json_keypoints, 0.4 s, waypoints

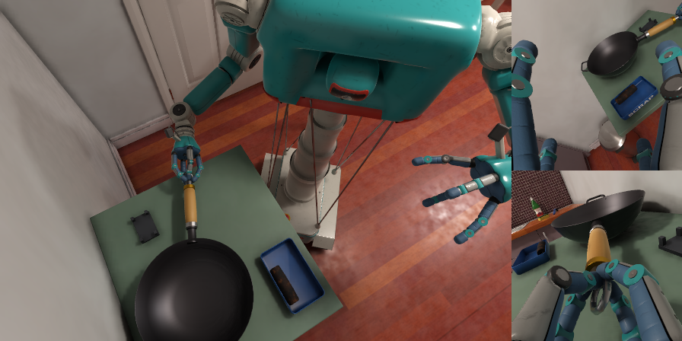R 326 -374 68, 93 36 -1, 14 -41 -90, 5, tips 0 -1 117, 9 0 122, 0 18 124, -14 0 124. L 393 160 371, 46 -82 -34, -84 -52 13, 126, tips 0 73 123, 73 0 123, 0 -73 123, -73 0 123. Camera 643 -123 881, -42 -7 -90, -20 98 1
{"right": {"points": [213.5, -417.1, 69.1, 323.8, -369.3, 79.3, 327.5, -379.6, 56.4], "thumb": [0.0, -0.6, 117.3], "index": [8.7, 0.0, 122.5], "middle": [0.0, 18.1, 123.9], "ring": [-13.7, 0.0, 123.6]}, "left": {"points": [337.8, 258.3, 411.7, 331.2, 121.5, 380.4, 454.4, 197.8, 361.9], "thumb": [0.0, 72.7, 123.1], "index": [72.8, 0.0, 123.1], "middle": [0.0, -72.8, 123.1], "ring": [-72.8, 0.0, 123.1]}}

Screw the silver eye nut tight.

{"right": {"points": [214.9, -416.6, 68.2, 325.6, -370.1, 83.7, 328.9, -378.8, 53.2], "thumb": [0.0, -4.5, 117.7], "index": [13.3, 0.0, 122.8], "middle": [0.0, 22.4, 124.0], "ring": [-18.0, 0.0, 123.6]}, "left": {"points": [338.1, 258.2, 411.7, 331.5, 121.4, 380.4, 454.7, 197.8, 361.8]}}
